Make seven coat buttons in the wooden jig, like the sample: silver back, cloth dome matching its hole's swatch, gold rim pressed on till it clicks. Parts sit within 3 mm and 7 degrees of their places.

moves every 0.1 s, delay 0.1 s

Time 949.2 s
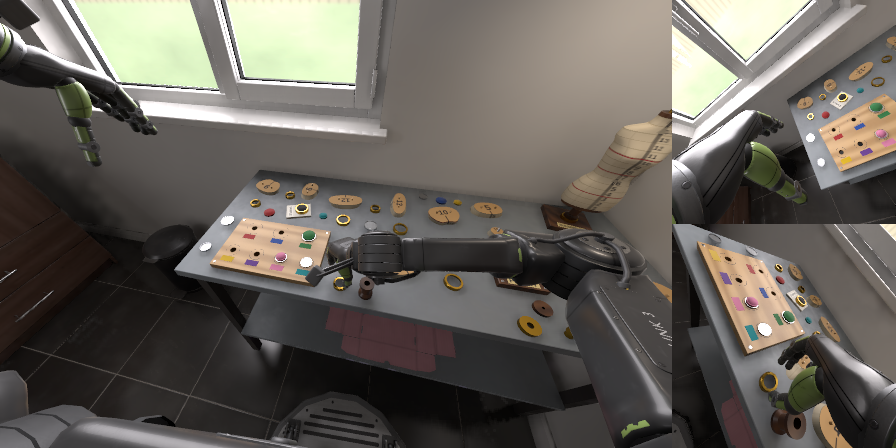C544 R504619328500600500461500592043t515518624i524575625m506576625r490540566l479539559e591568298 L410542344501600500488500401096t515512623i521394624m504394625r487393622l472396602e375543271 E507545

R500520499
R500520500
R501515499
R501508499
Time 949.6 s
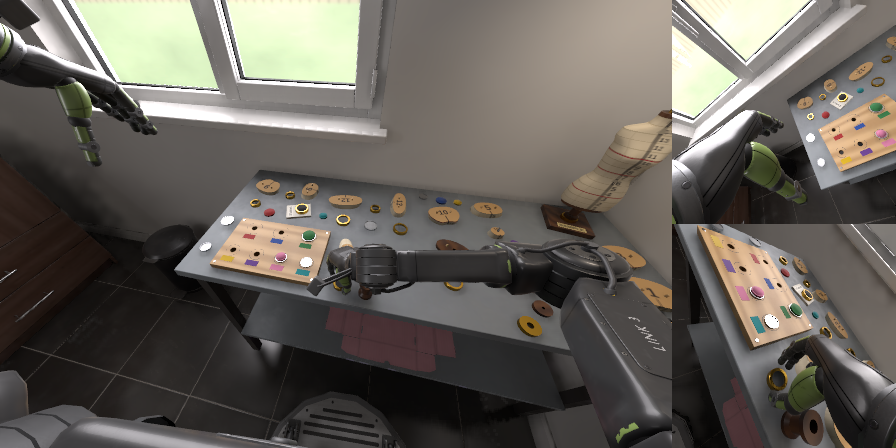C544 R504628328500600500461500592043t515518624i524575625m506576625r490540566l479539559e591573297 L410542344501600500488500401096t515512623i521394624m504394625r487393622l472396602e375543271 E507545

hold
hold
hold
Rt500506500i500496500m500495500
hold
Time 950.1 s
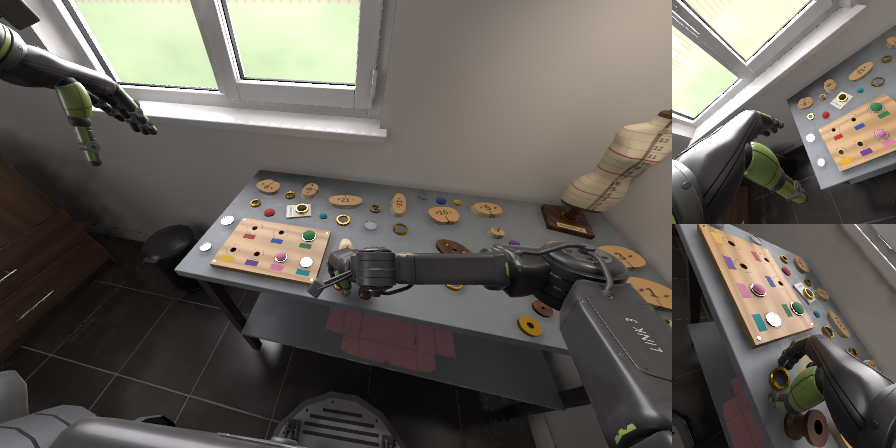C544 R504629328500600500461500592043t515517624i524575625m506575625r490540566l479539559e591574297 L410542344501600500488500401096t515512623i521394624m504394625r487393622l472396602e375543272 E507545

Ri500496500
Rt500506500i500496500m500495500
Rt500506500i500496500m500495500
Ri500496500m500495500
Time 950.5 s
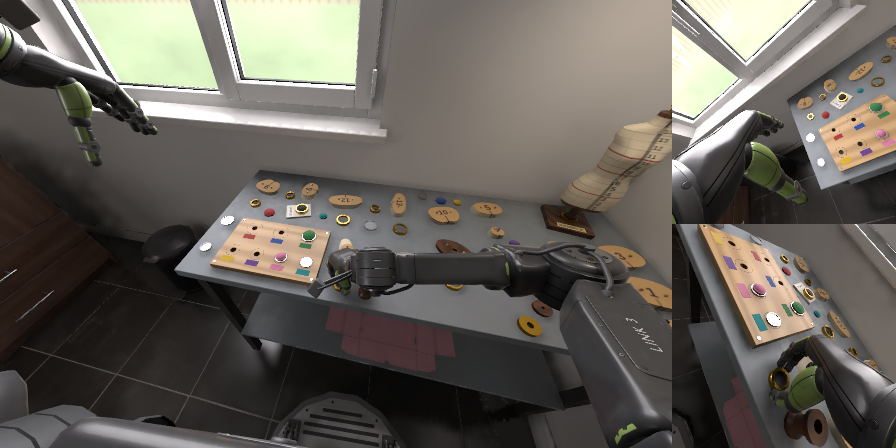C544 R504629328500600500461500592034t515520625i524570625m506569625r490540566l479539559e591574297 L410542344501600500488500401096t515512623i521394624m504394625r487393622l472396602e375543272 E507545

Rt500502499i500496500m500501500
Rt500504499i500501500m500499499
Rt500511498i500498500m500496499r500500499
Rt501518497i499495499m500493498r500500497l500500498
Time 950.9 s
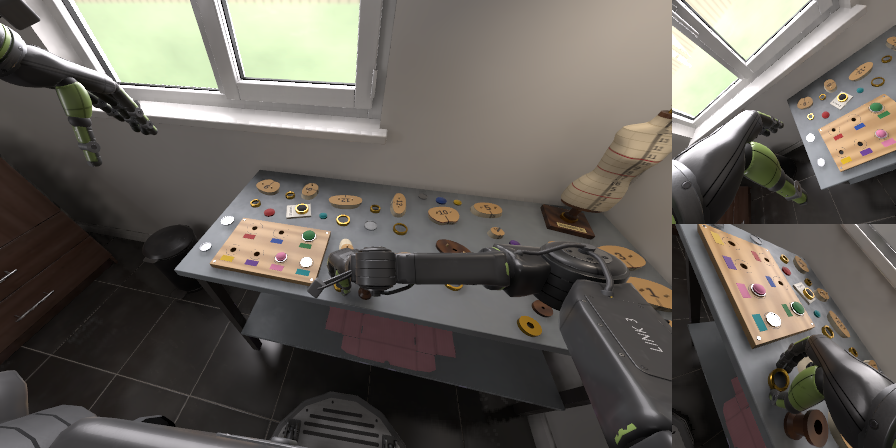C544 R504629328500600500461500592033t515520625i524568625m506568625r490540566l479539559e591574297 L410542344501600500488500401096t515512623i521394624m504394625r487393622l472396602e375543272 E507545

Rt501522495i499492498m500491497l501500497
Rr500500497
Rt501519495i499491497m500490496r500500497l501501497
Rm500490497r500500497
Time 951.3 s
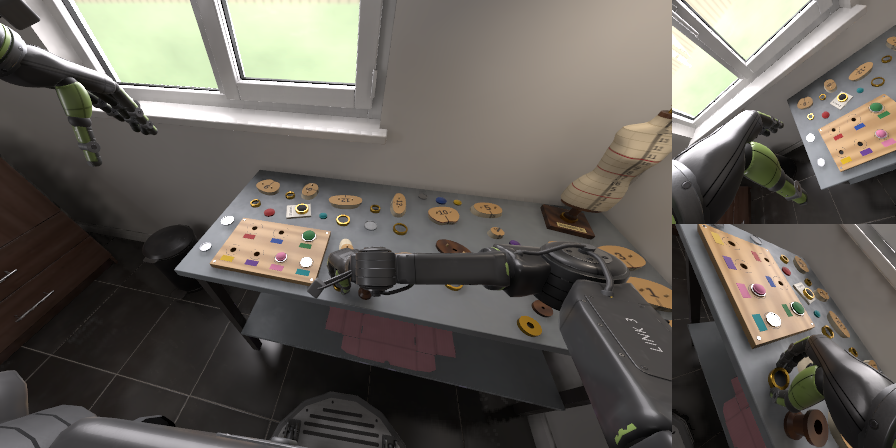C544 R504629328500600500461500592030t515523625i524568625m506568625r490540563l480539557e591574297 L410542344501600500488500401096t515512623i521394624m504394625r487393622l472396602e375543272 E507545

Rr500500497l500500498
R501500499r500500497l500500498
R501495499
R500488499
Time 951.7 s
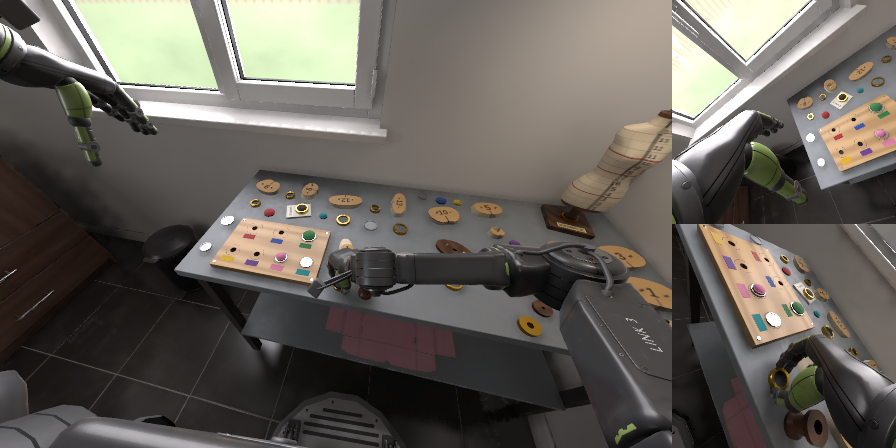C544 R504629328500600500461500592030t515523624i524567625m506567625r491540559l479539554e591574297 L410542344501600500488500401096t515512623i521394624m504394625r487393622l472396602e375543272 E507545

R496477501500498500500r500501498l500501498
R490470504500497500500
R477472510500496500500
R465479515500496500500r499501499l500501499
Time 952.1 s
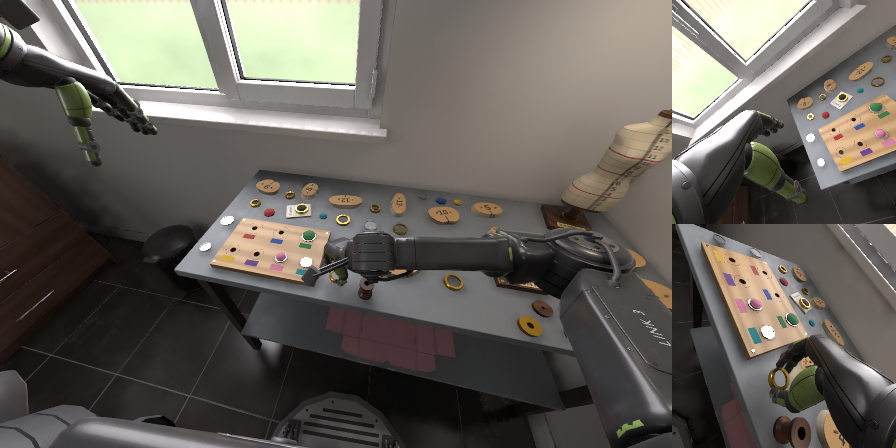C544 R501619330500600500458500591029t515523624i524567625m506567625r491541557l479540552e589569299 L410542344501600500488500401096t515512623i521394624m504394625r487393622l472396602e375543271 E507545

R458488517500495500500
R456494518501495500500
R457498519501496501500r500502499l500501500
R458500518501496501500e457503506
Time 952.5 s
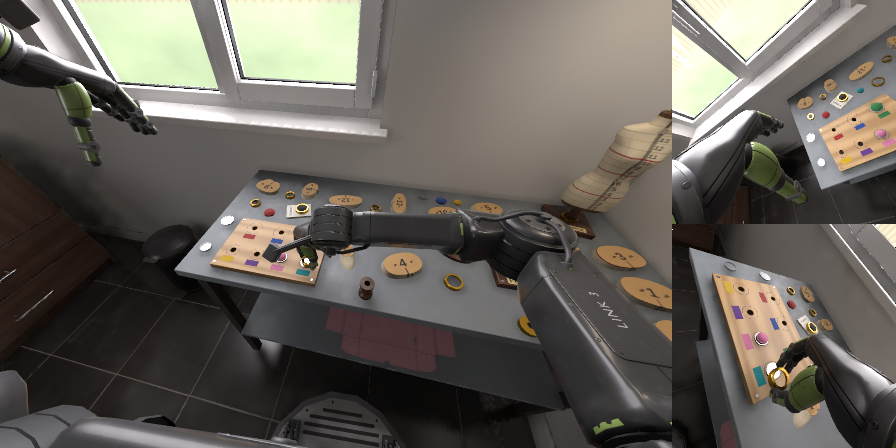C544 R482615338501600500451501587029t515523624i524567625m506567625r490542556l478541551e573565305 L410542344501600500488500401096t515512623i521394624m504394625r487393622l472396602e375543271 E507545

R462501516500495501500e460504503
R467502513500495501500e465502501
R477502510e474501500
R487503506501499500500e484502499
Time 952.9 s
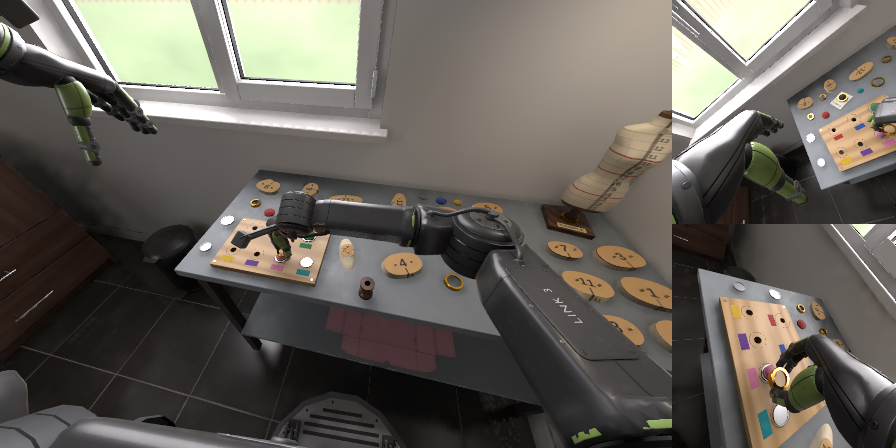C544 R466616345500600499446501584029t515523624i524567625m506567626r490543556l478542551e556565307 L410542344501600500488500401096t515512623i521394624m504394625r487393622l472396602e375542271 E507545

R495501502e492503499
hold
R501499499501500501500
hold
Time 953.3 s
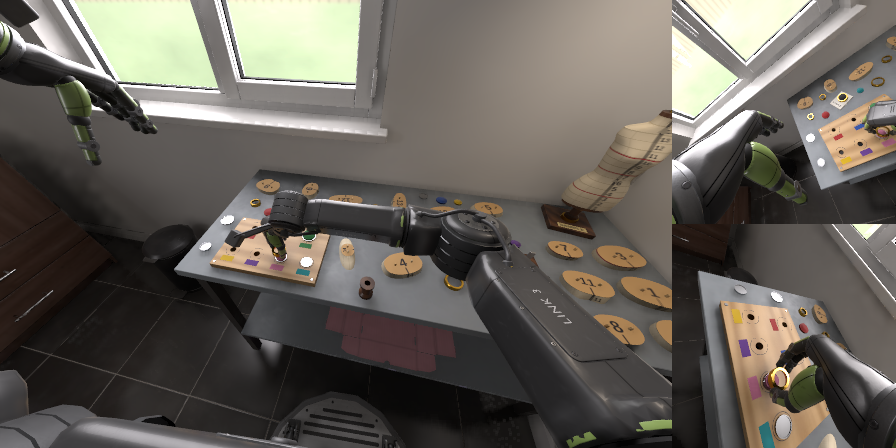C544 R463616346500600500445500584029t515523624i524567625m506567626r490543556l478542551e552566307 L410542344501600500488500401096t515512623i521394624m504394625r487393622l472396602e375542272 E507545

hold
R500505500
R500511501
R500514501
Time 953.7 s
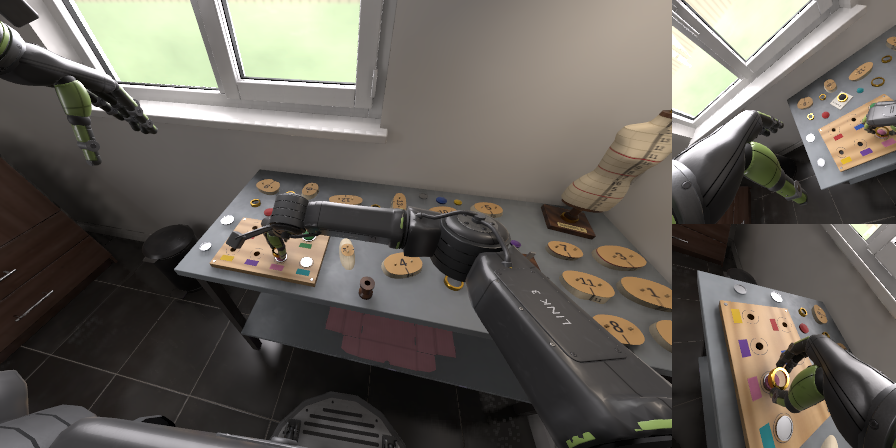C544 R463618346500600500445500584029t515523624i524567625m506567626r490543556l478542551e552567307 L410542344501600500488500401096t515512623i521394624m504394625r487393622l472396602e375542272 E507545

R501514500
R501510499
R501505499
hold
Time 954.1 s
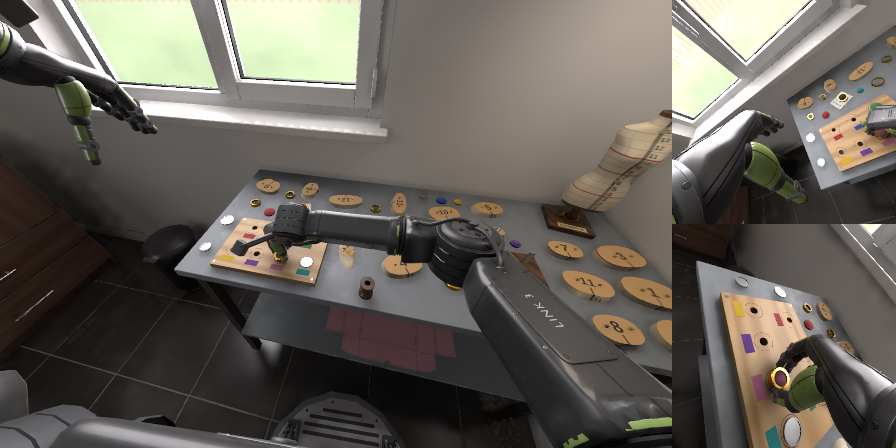C544 R463624347499600500445500584029t515523624i524567625m506567626r490543556l478542551e552570306 L410542344501600500488500401096t515512623i521394624m504394625r487393622l472396602e375542272 E507545

hold
hold
Rt501510498i499496499m500495498
Rt500499500i500499500m500499500
Rt500498500i500502500m500502500
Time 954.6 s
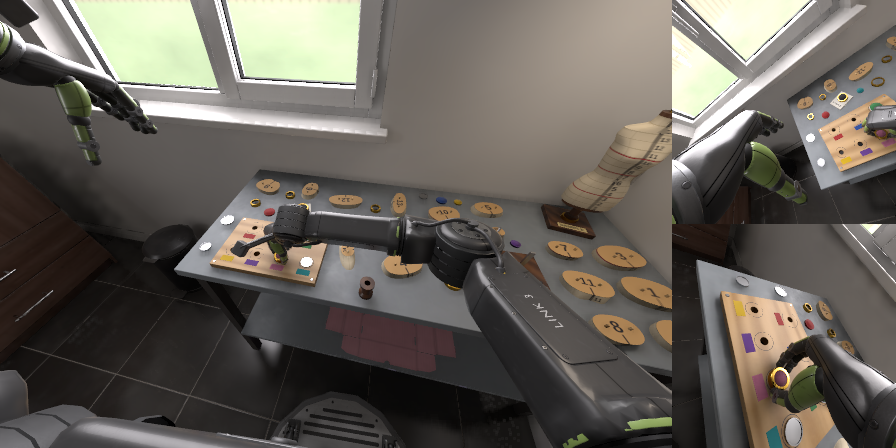C544 R463624347499600500445500584030t516522624i524568625m506568625r490543556l478542551e552570306 L410542344501600500488500401096t515512623i521394624m504394625r487393622l472396602e375542272 E507545

Rt500496500i500504500m500504500
Ri500504500m500504500
Rm500503500
Rt499500500i500502500m500503500r500498504l501498503
Rr500499504l500499503
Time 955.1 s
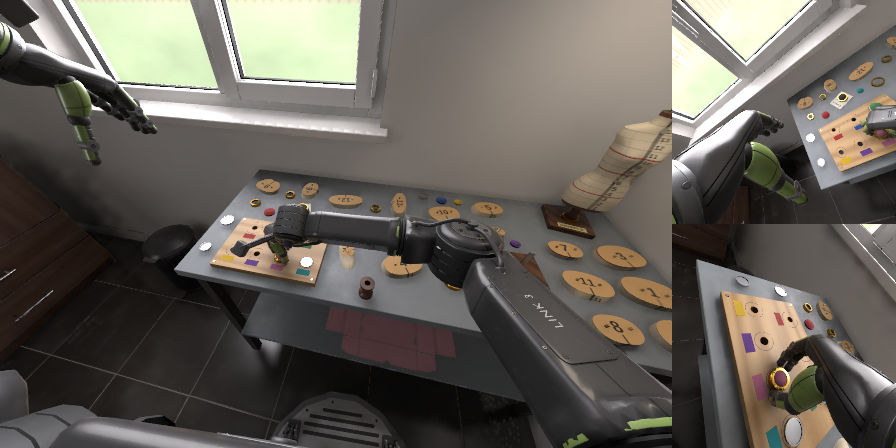C544 R463624347499600500445500584039t516518625i524572625m506572626r490543556l478542551e552570306 L410542344501600500488500401096t515512623i521394624m504394625r487393622l472396602e375542272 E507545

Rt500501500r500498507l501498505
Rt500501500i500501500r500500504l500499503
R501498499r500500503
R501496499r500500502l500500502
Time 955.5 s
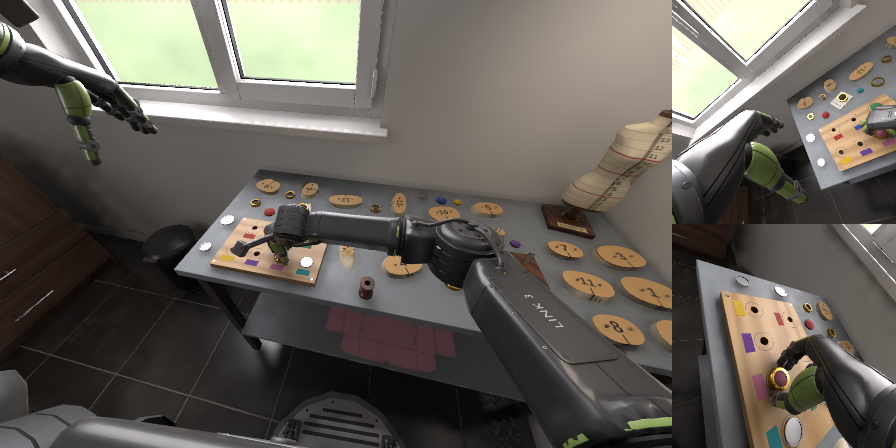C544 R463624347499600500445500584040t515519624i524573625m506574626r490541562l479540556e552570306 L410542344501600500488500401096t515512623i521394624m504394625r487393622l472396602e375542272 E507545

R500493499r500500502
R500490499r500500502
R501490499l500500502
R501494499r500499501
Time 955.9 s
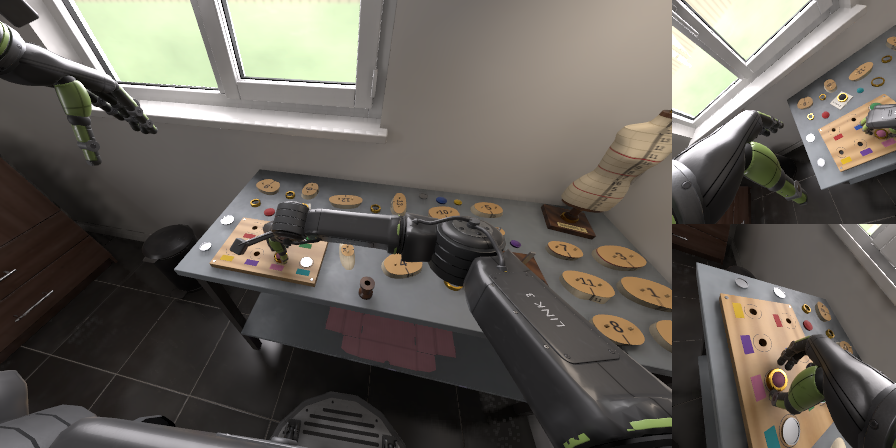C544 R463622347500600500445500584040t515519625i524574625m506574626r490541565l478540558e552569306 L410542344501600500488500401096t515512623i521394624m504394625r487393622l472396602e375542272 E507545

Rr500499501
Rl501499501
hold
Rt500512500i499489501m500487500
R501499498
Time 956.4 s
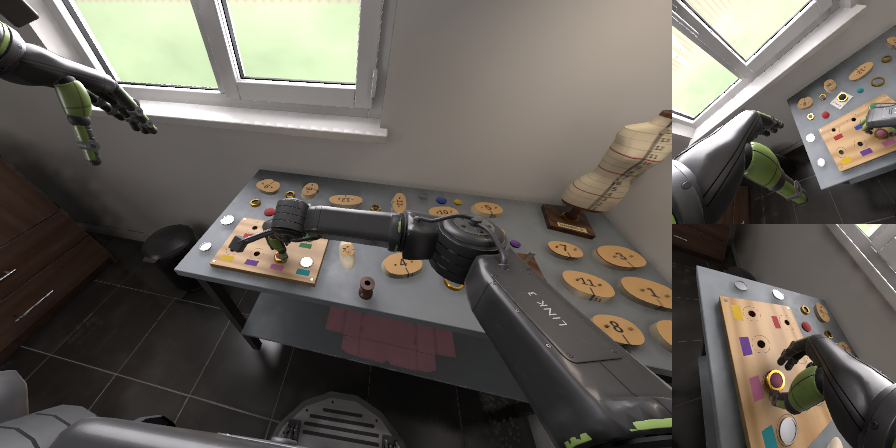C544 R463620347499600500445500584039t515520625i524573625m506574626r490540566l479539560e552568306 L410542344501600500488500401096t515512623i521394624m504394625r487393622l472396602e375542272 E507545

Rt500509500m500492500
R502498498t500506499i500496499m500497499r500500499l500500499
R502498497t500503500i500497500m500498500r499500500
R501499498t500504499i500495499m500496499
